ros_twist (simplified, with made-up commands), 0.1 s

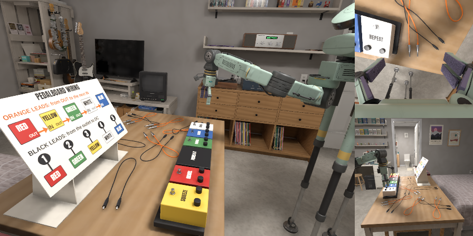R 797 83 945, 6 -3 -100, 34 -94 5, 120. Base. Camera 646 1175 1216, 26 -91 -33, -96 -29 5

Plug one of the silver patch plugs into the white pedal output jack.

twist: {linear: {x: -0.018, y: 0.034, z: 0.001}, angular: {x: 0.01, y: 0.17, z: 0.07}}
gripper: {position: 0.120}
cmd_vel: {linear: {x: 0.000, y: 0.000}, angular: {z: 0.00}}
